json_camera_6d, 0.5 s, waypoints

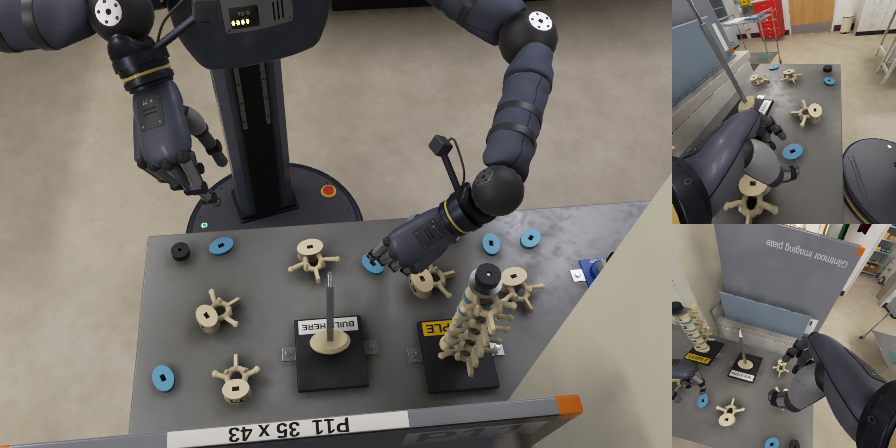R -154 -59 786, 41 52 75, -1 82 -57, 32, tips 15 14 125, 15 79 125, 6 44 75, -9 40 66, -22 39 59. L 85 37 1022, -30 22 93, 77 -52 37, 27, tips 15 -17 124, 15 -76 125, 6 -44 75, -10 -40 66, -21 -39 60. Base. Camera 926, 1 -57 -82
{"right": {"position": [-0.154, -0.059, 0.786], "rotation": [0.910, -0.225, -0.349, -0.014, 0.823, -0.567], "gripper": 0.032, "thumb": [0.015, 0.014, 0.125], "index": [0.015, 0.079, 0.125], "middle": [0.006, 0.044, 0.075], "ring": [-0.009, 0.040, 0.066], "little": [-0.022, 0.039, 0.059]}, "left": {"position": [0.085, 0.037, 1.022], "rotation": [-0.567, -0.823, 0.012, 0.767, -0.524, 0.370], "gripper": 0.027, "thumb": [0.015, -0.017, 0.124], "index": [0.015, -0.076, 0.125], "middle": [0.006, -0.044, 0.075], "ring": [-0.010, -0.040, 0.066], "little": [-0.021, -0.039, 0.060]}, "base": [0.000, 0.000, 0.000]}

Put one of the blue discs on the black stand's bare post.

{"right": {"position": [-0.153, -0.059, 0.786], "rotation": [0.913, -0.220, -0.343, -0.014, 0.824, -0.567], "gripper": 0.032, "thumb": [0.015, 0.014, 0.125], "index": [0.015, 0.079, 0.125], "middle": [0.006, 0.044, 0.074], "ring": [-0.010, 0.040, 0.066], "little": [-0.021, 0.039, 0.059]}, "left": {"position": [0.071, 0.050, 1.037], "rotation": [-0.605, -0.796, 0.010, 0.736, -0.555, 0.388], "gripper": 0.027, "thumb": [0.015, -0.017, 0.124], "index": [0.015, -0.077, 0.126], "middle": [0.006, -0.044, 0.074], "ring": [-0.010, -0.040, 0.066], "little": [-0.022, -0.039, 0.060]}, "base": [0.000, 0.000, 0.000]}
